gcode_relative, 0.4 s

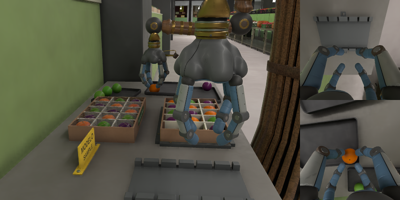R 480 -355 875, -1 0 -100, 98 21 -1, 50, tips 0 -35 179, 35 0 178, 0 35 179, -35 0 179. L 640 504 980, 0 0 -100, -92 -40 0, 55, tips 0 37 179, 37 0 179, 0 -37 178, -37 0 179. Camera 891 965 1195, -27 -92 -28, -96 28 0

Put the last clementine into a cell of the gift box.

T1 G91 G1 X-0.1 Y0.0 Z-4.4 A0.0 B0.0 C0.0 S34.8
T1 M100 (thumb) 0.0 6.3 0.0
T1 M100 (index) -7.6 0.0 0.2
T1 M100 (middle) 0.0 -5.9 0.1
T1 M100 (ring) 3.3 1.0 0.3
T2 G91 G1 X0.0 Y0.0 Z0.0 A0.0 B0.0 C0.0 S55.2
